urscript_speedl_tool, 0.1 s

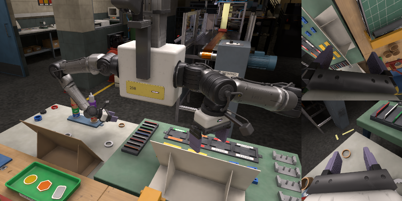R -247 747 1254, 80 44 41, 45 0 -89, 60. L 180 380 505, 0 100 0, -88 0 -48, 94. Base. Camera 865, 1 44 90, 100 -2 0

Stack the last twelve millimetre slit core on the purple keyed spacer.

speedl(in_tool([-0.061, -0.113, 0.172, -0.07, -0.07, 0.02]), a=5) # right
rq_move(94) # right
speedl(in_tool([0.000, 0.000, 0.000, 0.00, 0.00, 0.00]), a=5) # left
rq_move(0) # left
set_base([0.000, 0.000, 0.00])
